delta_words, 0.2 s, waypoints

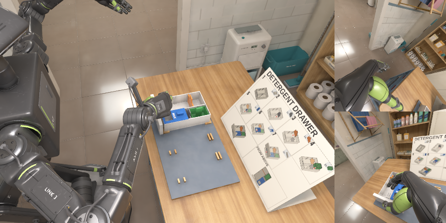R -49 679 607, -29 68 68, 92 1 39, 40, tips 15 19 124, 23 74 125, 7 75 125, -10 40 65, -22 39 59. L -190 585 1062, 74 52 -42, -22 -40 -89, 96, tips 15 12 123, 21 -106 124, 4 -106 125, -13 -107 122, -28 -104 102. Base. Camera 892, 0 78 63, 100 0 0

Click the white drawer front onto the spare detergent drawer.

R left 1 up 5 near 5 tipaway 2 ccw 1 tipleft 1 open 1t500499500i500500500m500500500r500500501l501501499 L right 0 tipaway 0 B500500500
